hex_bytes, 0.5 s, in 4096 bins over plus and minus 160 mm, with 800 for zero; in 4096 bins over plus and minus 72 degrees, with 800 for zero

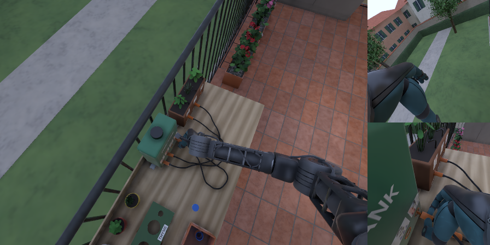R -13 815 262, -52 85 -11, 39 34 86, 1, tips 18 34 107, 19 55 109, 6 45 63, -10 43 56. L -446 134 186, 0 100 0, 33 0 -95, 96, tips 15 12 123, 21 -106 124, 4 -106 125, -13 -107 122. Base. Head -19 66. Camera 850, 0 91 41, 100 0 0

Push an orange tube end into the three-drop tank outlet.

84F7E97E97E780782EFFF800800800800800800800800800800800800800800800800800800000800800800800800800800800800800800800800800800800800
